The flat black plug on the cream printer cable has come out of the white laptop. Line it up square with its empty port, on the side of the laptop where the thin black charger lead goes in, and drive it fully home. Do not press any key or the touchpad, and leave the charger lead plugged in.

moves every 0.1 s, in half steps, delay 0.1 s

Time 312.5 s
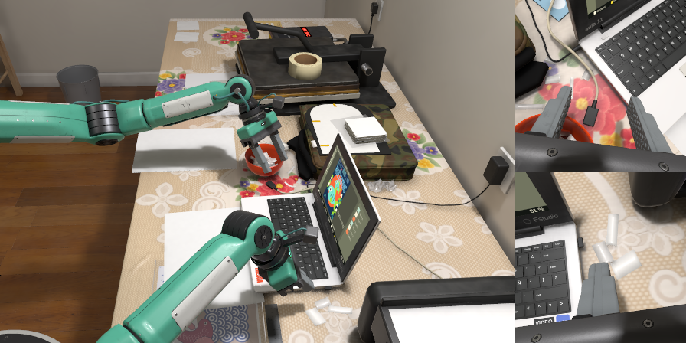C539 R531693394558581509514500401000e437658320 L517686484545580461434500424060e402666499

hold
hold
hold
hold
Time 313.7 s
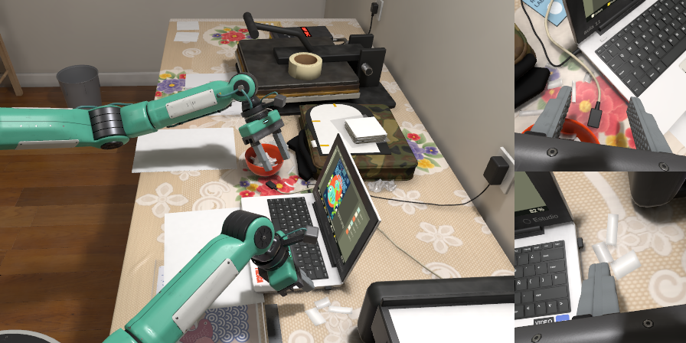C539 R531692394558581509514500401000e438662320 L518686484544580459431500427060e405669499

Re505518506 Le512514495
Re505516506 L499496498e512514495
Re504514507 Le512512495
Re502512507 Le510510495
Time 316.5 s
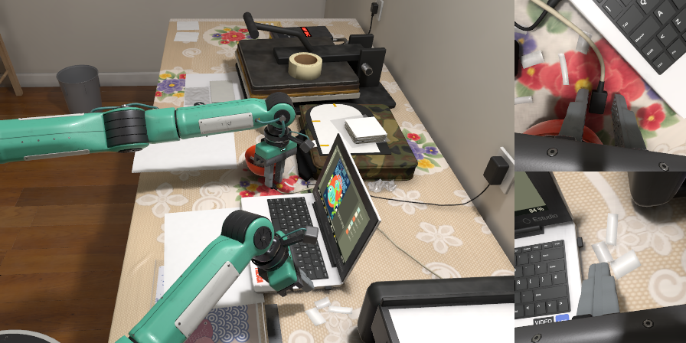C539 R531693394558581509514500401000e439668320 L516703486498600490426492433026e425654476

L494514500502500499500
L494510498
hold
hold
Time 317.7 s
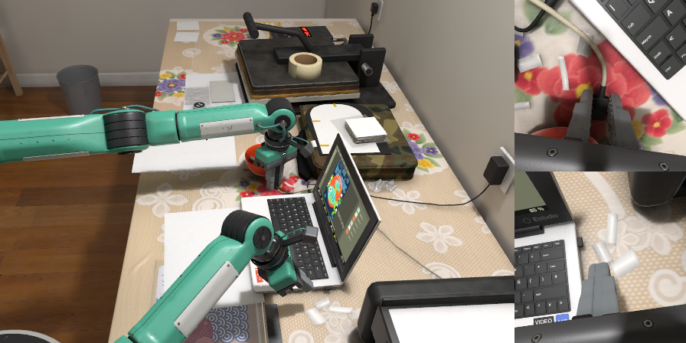C539 R531693393558581509514500401000e439668320 L516706486498600492426493433017e425655475

L499472489500472500500
L495478490500468500500
L493490496500466500500
L495494496500464500500
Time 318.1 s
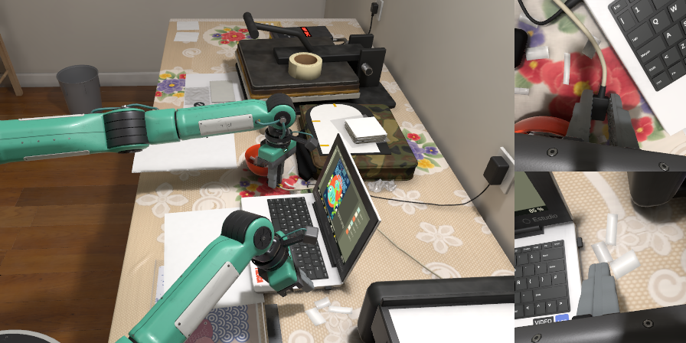C539 R531692393558581509514500401000e439668320 L517702484500600491443493418017e424655476

L495496496500464500500
L495496496500464500500
L495496496500464500500
L495494496500464500500e501512496
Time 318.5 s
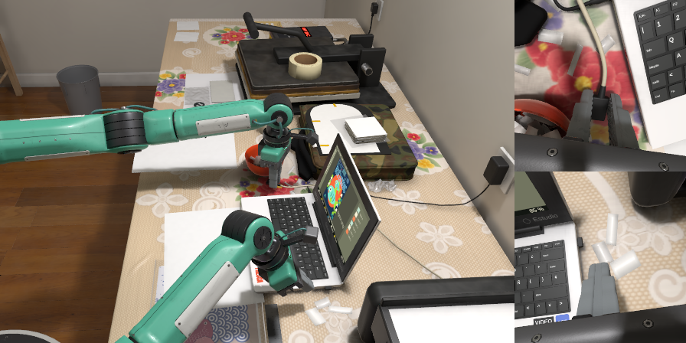C539 R531693394558581509514500401000e439668320 L517702484502600491468493406017e423658479

L495496496502464501500
L495498496502464501500
L494494498500464500500
L494494498500464500500
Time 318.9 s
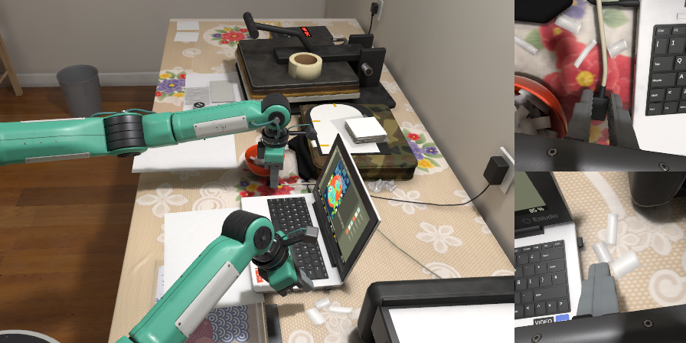C539 R531693393558581509514500401000e439668320 L516701484505600493495493400017e422661481

L496496499500464500500
L497498497500466500500
L495498496502464501500
L494496498502464501500
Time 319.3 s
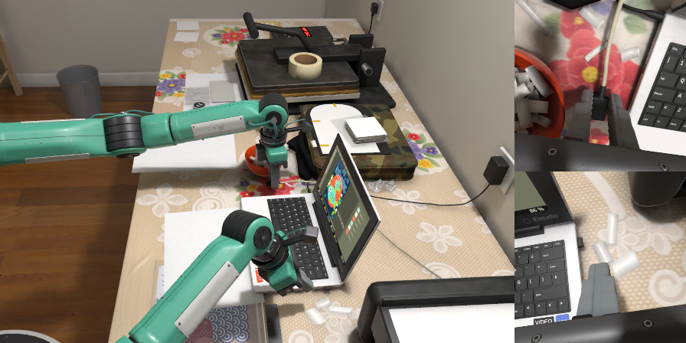C539 R531693394558581509514500401000e439668320 L516701484506600494523493403017e421663482

L496496499500464500500
L496498499500464500500
L496498499500464500500
L494498500500464500500
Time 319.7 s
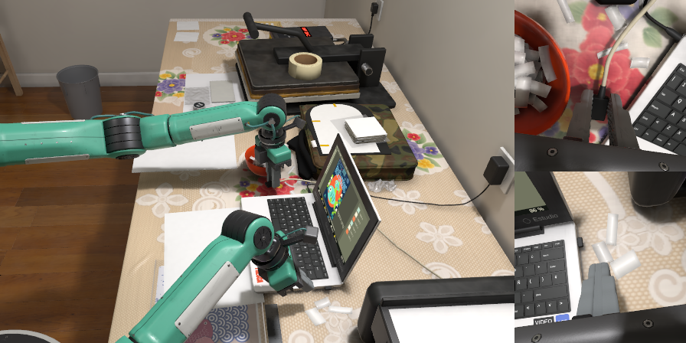C539 R531693393558581509514500401000e439668320 L516701484508600496549493413017e420665483

L494498500502464501500
L494496498502466501500
L495496496500466500500
L496498499500464500500
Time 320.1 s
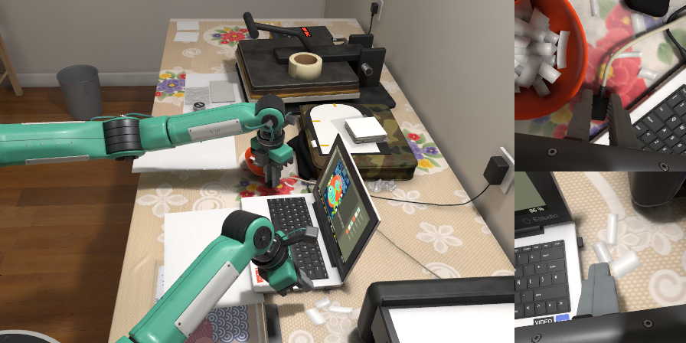C539 R531693393558581509514500401000e439668320 L515701484508600499571493430017e419667484

L496498499500464500500e507506485
L494498498500464500500
L494498498502464501500
L494496498502464501500e502490501
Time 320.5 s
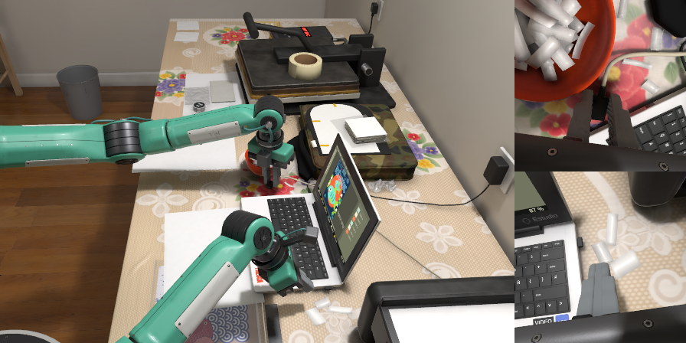C539 R531693393558581509514500401000e439668320 L514701484509600501588493453017e419669483

L495496496500466500500
L494496498500464500500
L493498496500464500500
L494498498500466500500
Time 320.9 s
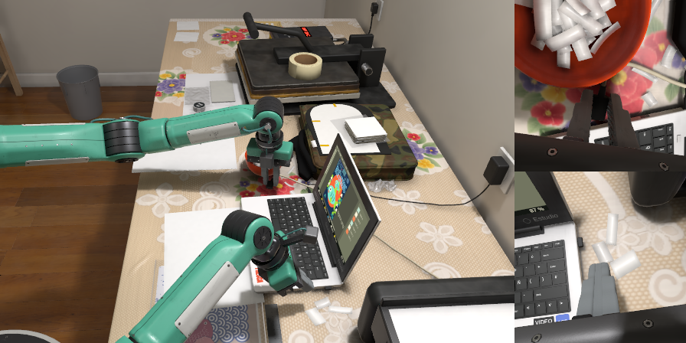C539 R531693394558581509514500401000e439668320 L514701484508600504597493478017e419668484

L494496498502468501500e504486499
L495496496502470501500
L494496498500480500500
hold
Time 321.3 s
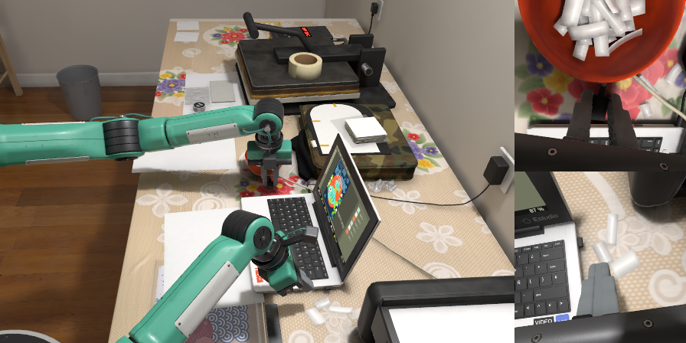C539 R531693393558581509514500401000e439668320 L513701483507600506600493502017e419668485

hold
hold
R508516507498500506500 L513498498501496498500
R521534515498500512500 L528502496501490496500
R522540517498502512500 L537504497502488494500
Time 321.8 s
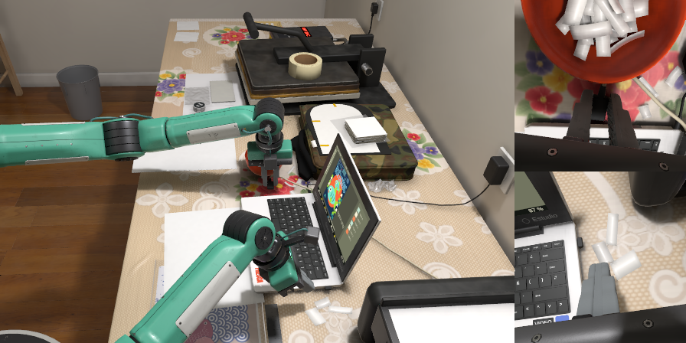C539 R532694394556582508514500401000e439668322 L514701483507600506600493504017e419667483

R516538515499502510500 L537504495500488492500
R507530512 L531502495502492494500
R500522508499500502500 L525504493501496496500
R498512501 L519502491
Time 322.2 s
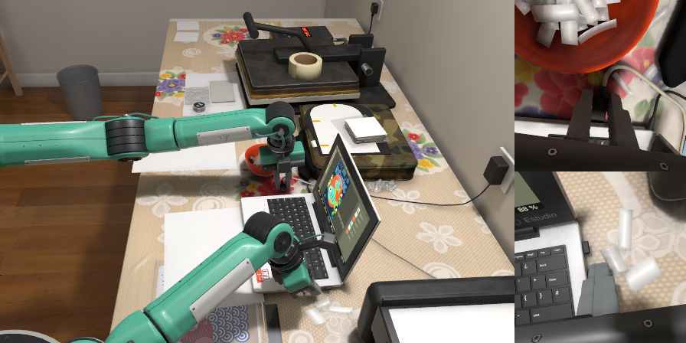C539 R536703398550586507514500401000e439666333 L523703483510599507599489512017e424660475

L511502493
hold
hold
hold
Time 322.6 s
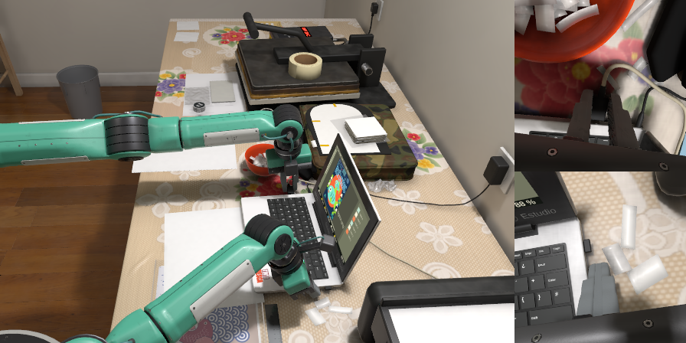C539 R536705399550587507513500401000e438666334 L527704482511599507598488513017e428653467

L492498498
hold
hold
hold
R497496497
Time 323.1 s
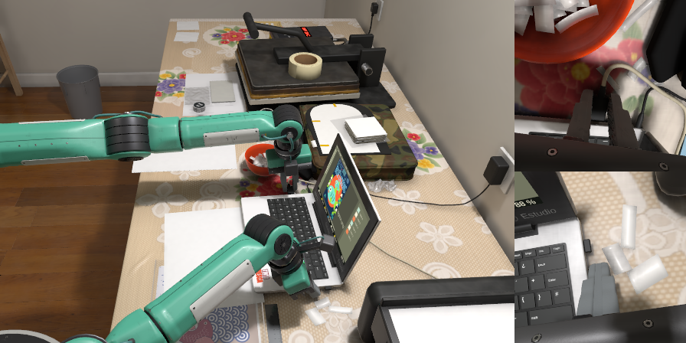C539 R536705399550587507513500401000e438666334 L527704483511599507598488513017e428653467

hold
hold
R496498499 L491496495501498498500
R498498501 L489496495
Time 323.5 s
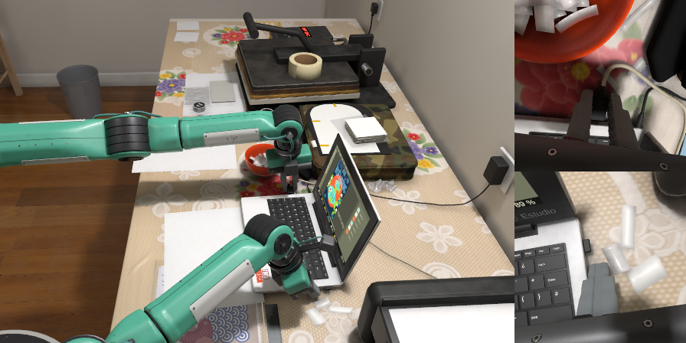C539 R536705399550587507513500401000e438666334 L527704482512599507598488513017e428653467

L491498495
R496496501 L494496492
R496498501 L496496486502500501500
R497498503 L494496486
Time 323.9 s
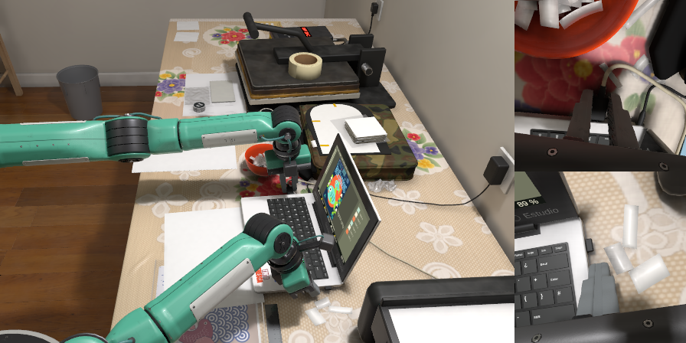C539 R536705399550587507513500401000e438666334 L527704481512599508598487514017e427656469

R496498507 L495496482
R494496513 L496496480
R494496519 L497496474
R493496523 L499496470
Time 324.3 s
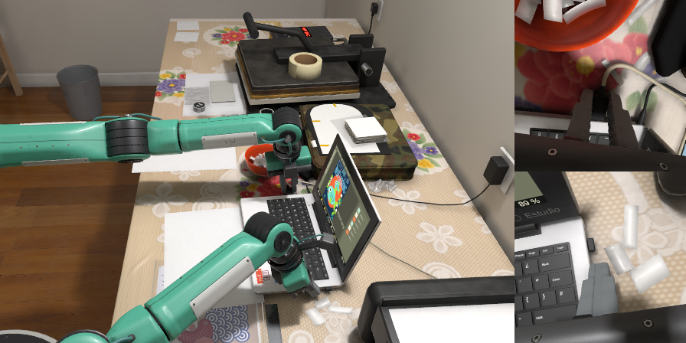C539 R536705399550587505513499401000e438666336 L526704481511599509598488514017e427657468

R492496525
hold
hold
R493496517 L501496477
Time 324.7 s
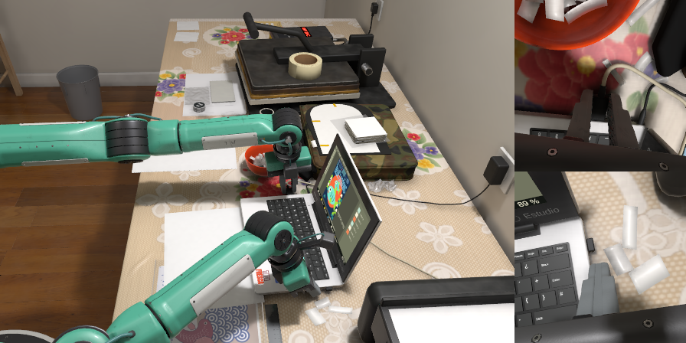C539 R536705399550587504512497401000e438665337 L526704481511599510598488515017e427656468

R493496508 L499496483
R493496502 L499496491
R494496498 L497496497
R495496496 L495496503
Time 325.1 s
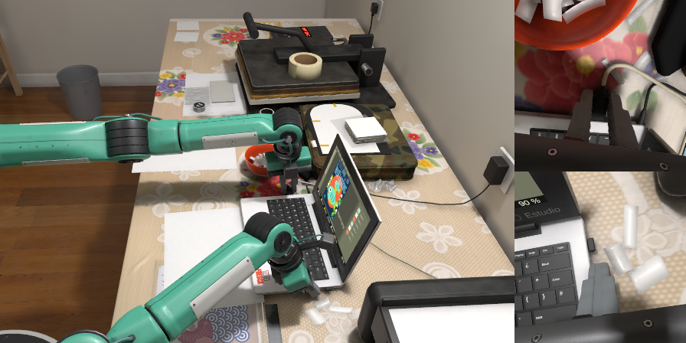C539 R536705399550587506513499401000e438666335 L526704481511599509598488514017e427656468

R497498495 L494496505497500497500
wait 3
L495496503
hold
R496496501
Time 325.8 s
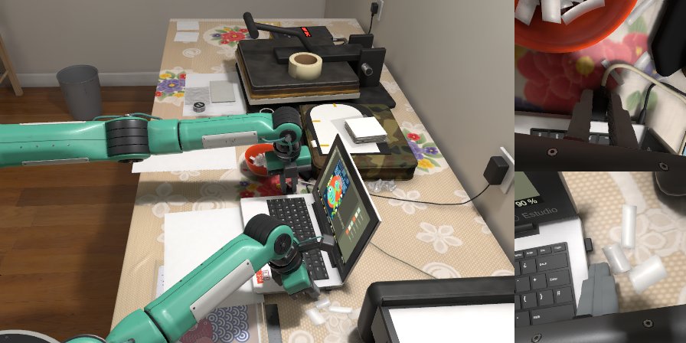C539 R536705399550587507513500401000e438666334 L526704481511599508598488513017e427656469

hold
hold
hold
L495496503499500498513
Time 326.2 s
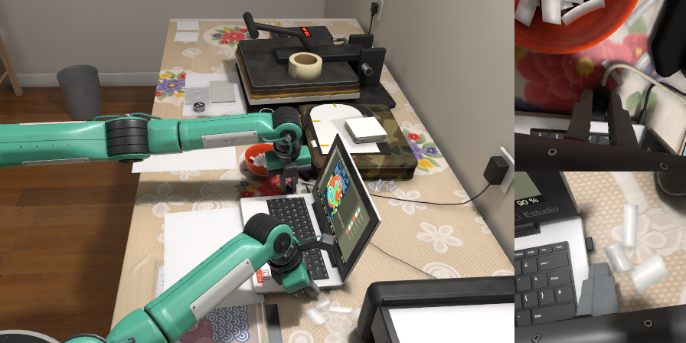C539 R536705399550587507513500401000e438666334 L526704481511599508598488514017e427656469

hold
hold
R498498499
R493488496 L494484498
